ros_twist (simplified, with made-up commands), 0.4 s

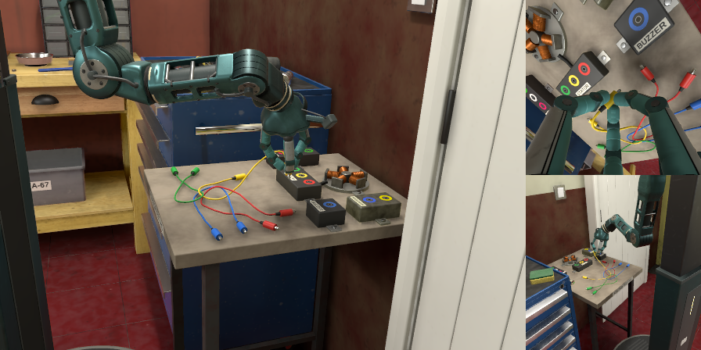R 486 17 895, 13 26 -96, -84 -48 -25, 9, tips 0 -15 152, 8 5 150, -13 7 152. Base. Camera 338 -949 1246, 9 93 -36, 100 -9 3

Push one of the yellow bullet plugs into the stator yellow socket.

twist: {linear: {x: 0.031, y: -0.002, z: -0.036}, angular: {x: 0.44, y: 0.15, z: -0.55}}
gripper: {position: 0.000}
thumb: {thumb_x: 0.000, thumb_y: 0.000, thumb_z: 0.000}
index: {index_x: 0.000, index_y: 0.000, index_z: 0.000}
middle: {middle_x: 0.000, middle_y: 0.000, middle_z: 0.000}
cmd_vel: {linear: {x: 0.000, y: 0.000}, angular: {z: 0.000}}
